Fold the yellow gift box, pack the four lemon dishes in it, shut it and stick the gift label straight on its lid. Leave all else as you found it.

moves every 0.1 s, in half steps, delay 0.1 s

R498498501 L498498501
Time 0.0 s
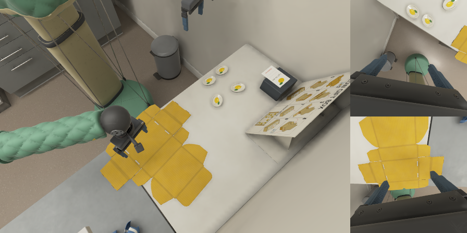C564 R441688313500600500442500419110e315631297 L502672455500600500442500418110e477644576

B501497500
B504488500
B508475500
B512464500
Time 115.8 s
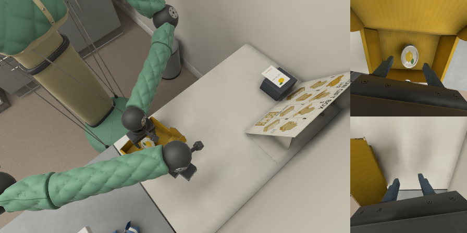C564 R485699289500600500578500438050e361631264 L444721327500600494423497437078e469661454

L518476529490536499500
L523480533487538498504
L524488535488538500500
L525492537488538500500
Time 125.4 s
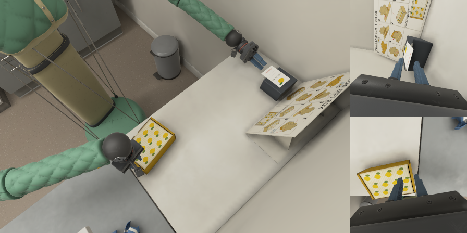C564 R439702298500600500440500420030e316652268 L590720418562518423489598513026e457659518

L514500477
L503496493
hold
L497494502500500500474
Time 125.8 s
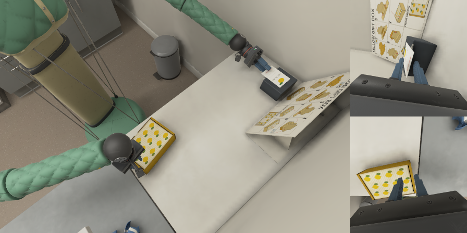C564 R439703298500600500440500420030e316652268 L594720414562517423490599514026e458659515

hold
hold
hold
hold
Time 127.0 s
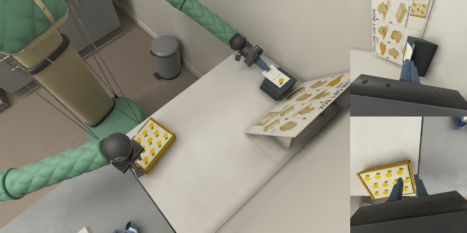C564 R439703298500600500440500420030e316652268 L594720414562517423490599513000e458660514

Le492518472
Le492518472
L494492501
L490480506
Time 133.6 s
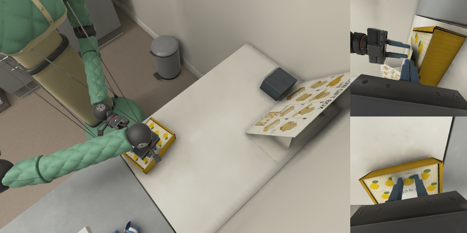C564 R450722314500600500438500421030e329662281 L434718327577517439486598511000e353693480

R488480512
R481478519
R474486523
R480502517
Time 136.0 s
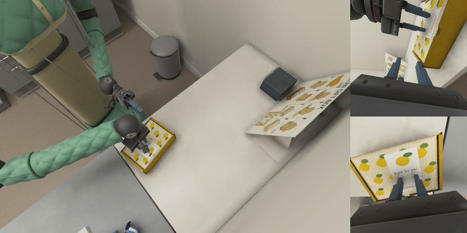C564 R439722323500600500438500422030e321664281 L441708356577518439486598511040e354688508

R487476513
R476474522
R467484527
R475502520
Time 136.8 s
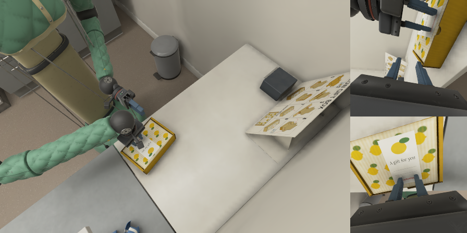C564 R433722327500600500438500422030e316665282 L441708356577517439487598511040e354688508

R499510503
hold
hold
hold
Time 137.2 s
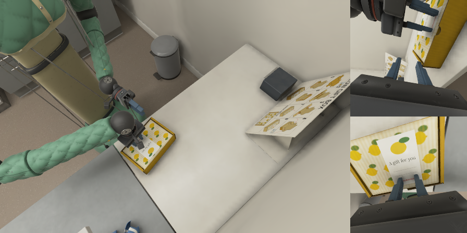C564 R433723327500600500438500422030e316666282 L441708356577517439487598511040e354688507

R497472499
R492436495501500502515e504482476
R478416483
R460422473500500500532
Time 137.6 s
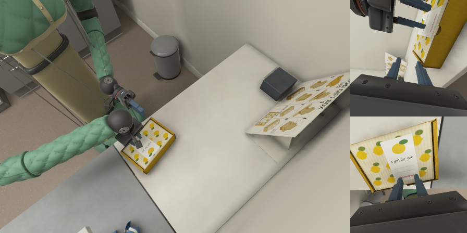C564 R432713325500600500438500422042e315663278 L441709356577518439486598511040e354688507

R448432461
R442438456498500501518
R441444454
R447450460
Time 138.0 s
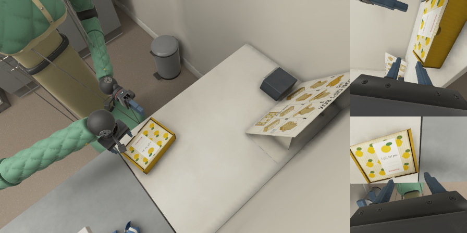C564 R422701317500600499438500422080e307657272 L441708356577517439487598511040e354688508

R466466474
hold
hold
R502498503
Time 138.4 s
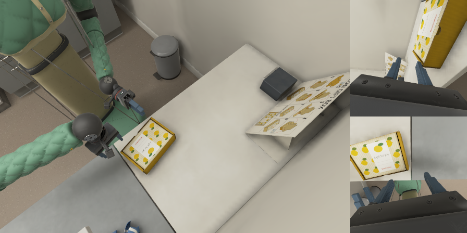C564 R416696312500600500438499422080e300652268 L441708356577518439487598511040e354688508

hold
hold
R498496504
hold
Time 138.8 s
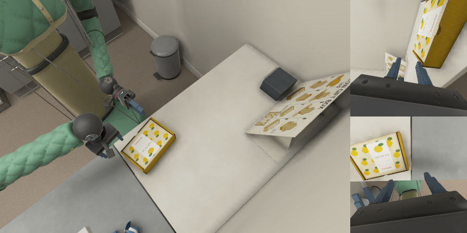C564 R416696312500600499438499422080e300652268 L441708356577517439487598511040e354688508

hold
hold
L511482529500500500519
L520466556500500500537
L527458570
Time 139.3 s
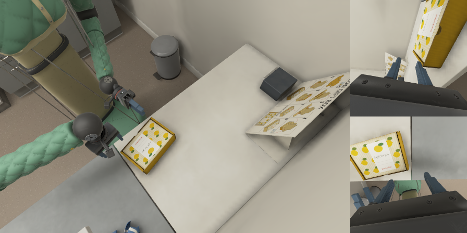C564 R416696312500600500438499422080e300652268 L441707358577518439486598511040e354687509

L528458572497500499540
L525458567497500499532e529478559
L522460564
L515474540
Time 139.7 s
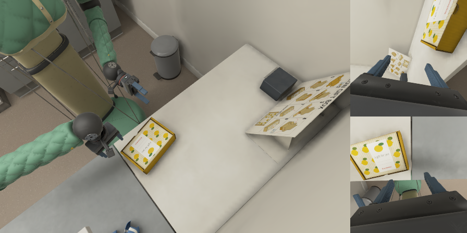C564 R416696313500600499438499422080e300652268 L447699372577517439486599510095e359683523

R499498503
hold
hold
hold
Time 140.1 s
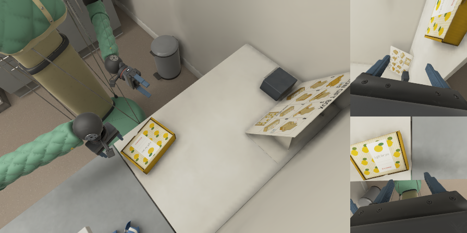C564 R416696312500600500438499422080e299652268 L449696377577517439487599510095e361680528

hold
hold
hold
hold
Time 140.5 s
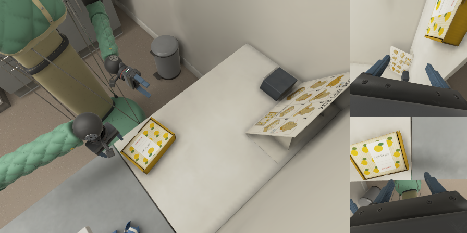C564 R416696313500600499438499422080e300652268 L449696377577517439487599510095e361680528

hold
hold
hold
hold
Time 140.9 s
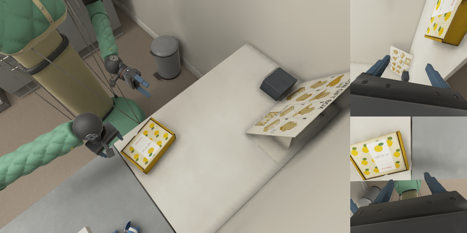C564 R416696312500600499438499422080e300652268 L449696377577517439487599510095e361680528

done
